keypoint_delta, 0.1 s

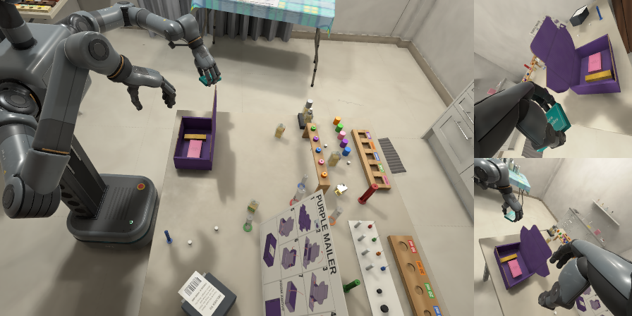R -209 538 595, 0 100 0, 88 0 48, 61, tips 17 8 124, 27 86 125, 6 85 124, -16 86 121. L -90 755 1000, 11 99 10, -64 -1 76, 51, tips 16 -14 124, 27 -81 125, 6 -81 125, -15 -77 121. Base. Camera 941, 5 80 60, 100 -6 0

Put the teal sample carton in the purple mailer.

R500500500496500498504500502t500500500i500500500m500500500r500500500 L470502453517500489486500502t501493500i499505500m500502500r500500500 B500500500
